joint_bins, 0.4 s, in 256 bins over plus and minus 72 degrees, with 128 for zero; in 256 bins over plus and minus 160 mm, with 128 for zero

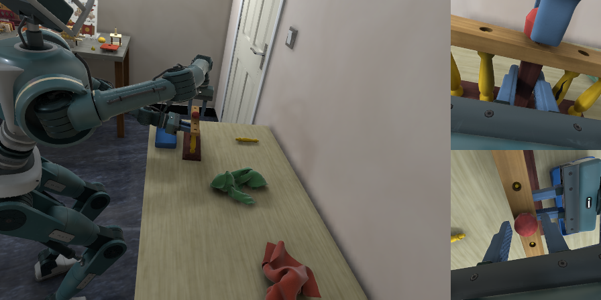R joints 105 7 -106 63 -70 84 169, 547 -18 157, 0 1 -100, -89 45 1, 42. L joints 45 26 -74 104 -24 -46 -104, 551 -20 82, 88 -44 -17, -44 -90 0, 23. Torso joints 279. Base. Camera 10 -951 696, 52 66 -54, 84 -51 17

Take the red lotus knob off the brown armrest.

128 128 128 128 128 128 128 0 128 128 128 128 128 128 128 2 128 128 128 128
